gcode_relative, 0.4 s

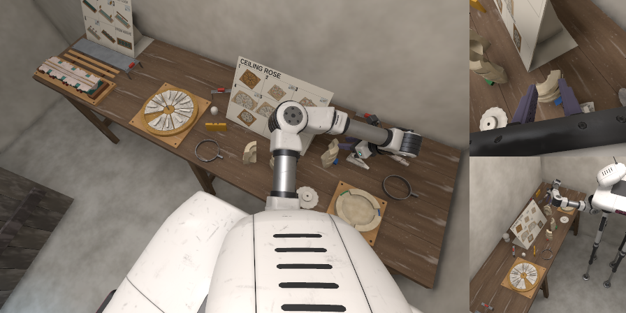R 737 -34 163, 21 61 -76, 94 -34 -1, 34. Base. Camera 166 48 965, 36 29 -89, 50 -86 -7

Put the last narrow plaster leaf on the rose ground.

G91 G1 X31.4 Y-86.3 Z-41.4 A-0.4 B-0.2 C3.7 S33.6
